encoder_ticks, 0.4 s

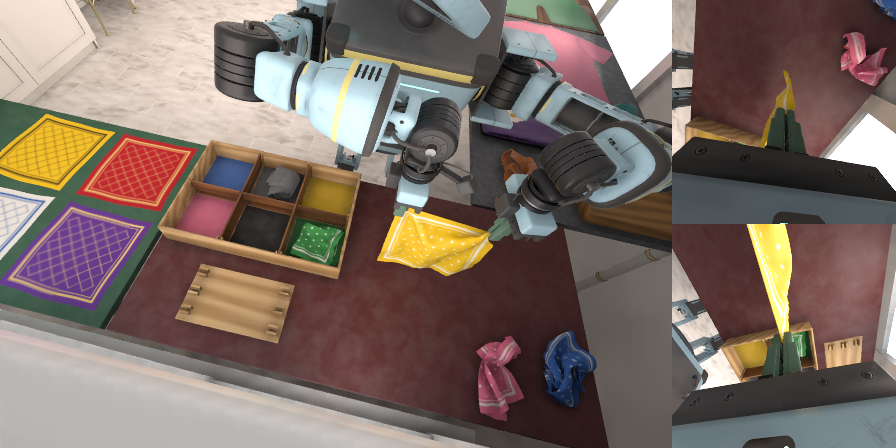R joints 133 6 -95 93 112 -86 -4, 413 53 287, -1 2 -100, 100 -1 -1, 2. L joints 120 56 -80 119 102 -102 -15, 414 254 282, 0 -1 -100, 98 18 0, 2. Torso joints 447. Base. Camera 785 -43 793, -51 -4 -86, -22 97 9
3563,2112,970,3103,3319,1075,2001,2,3414,2689,1136,3399,3214,891,1874,2,447,0,0,2048

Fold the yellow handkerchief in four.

3570,2112,957,3211,3309,1121,2097,0,3394,2742,1138,3518,3215,917,1936,0,447,0,0,2048
